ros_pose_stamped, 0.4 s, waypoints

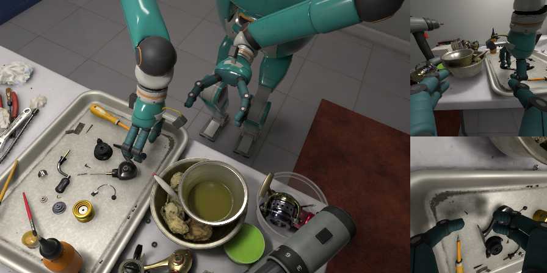R 718 -30 766, 28 1 -96, 96 7 28, 45, tips 0 -32 130, 12 30 131, -12 30 131. L 585 74 839, 97 5 -23, 1 -99 -16, 108, tips 0 63 145, 12 -62 147, -12 -62 147. Camera 1026 223 1375, -55 -20 -81, -46 88 9
right_pose: {position: {x: 0.7180, y: -0.0295, z: 0.7665}, orientation: {x: 0.673, y: 0.726, z: 0.099, w: 0.100}}
right_gripper: {position: 0.0446}
right_thumb: {thumb_x: 0.0000, thumb_y: -0.0316, thumb_z: 0.1300}
right_index: {index_x: 0.0115, index_y: 0.0303, index_z: 0.1310}
right_middle: {middle_x: -0.0115, middle_y: 0.0301, middle_z: 0.1309}
left_pose: {position: {x: 0.5855, y: 0.0739, z: 0.8387}, orientation: {x: -0.782, y: 0.044, z: -0.619, w: 0.067}}
left_gripper: {position: 0.1076}
left_thumb: {thumb_x: 0.0000, thumb_y: 0.0630, thumb_z: 0.1453}
left_index: {index_x: 0.0115, index_y: -0.0617, index_z: 0.1469}
left_middle: {middle_x: -0.0115, middle_y: -0.0617, middle_z: 0.1467}

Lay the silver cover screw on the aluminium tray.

right_pose: {position: {x: 0.7407, y: -0.0612, z: 0.7666}, orientation: {x: 0.717, y: 0.673, z: 0.122, w: 0.133}}
right_gripper: {position: 0.0464}
right_thumb: {thumb_x: 0.0000, thumb_y: -0.0326, thumb_z: 0.1302}
right_index: {index_x: 0.0115, index_y: 0.0312, index_z: 0.1309}
right_middle: {middle_x: -0.0115, middle_y: 0.0311, middle_z: 0.1308}
left_pose: {position: {x: 0.5854, y: 0.0741, z: 0.8389}, orientation: {x: -0.782, y: 0.044, z: -0.619, w: 0.067}}
left_gripper: {position: 0.1079}
left_thumb: {thumb_x: 0.0000, thumb_y: 0.0630, thumb_z: 0.1452}
left_index: {index_x: 0.0115, index_y: -0.0620, index_z: 0.1469}
left_middle: {middle_x: -0.0115, middle_y: -0.0620, middle_z: 0.1466}
